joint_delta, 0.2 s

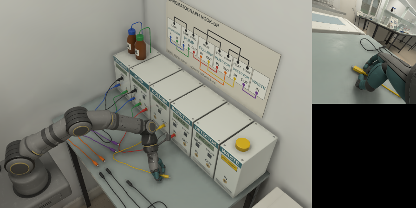R joints 23 55 11 74 122 -72 -13, 512 -277 5, 28 -38 -88, -80 -60 0, 10, tips 14 23 91, 15 55 92, 6 37 62. Torso joints 537. Base. Camera 21 -898 1163, 44 59 -68, 79 -61 -1

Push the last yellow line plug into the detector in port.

R502521497477497504494501t500500500i500500500m500499499 B500500500
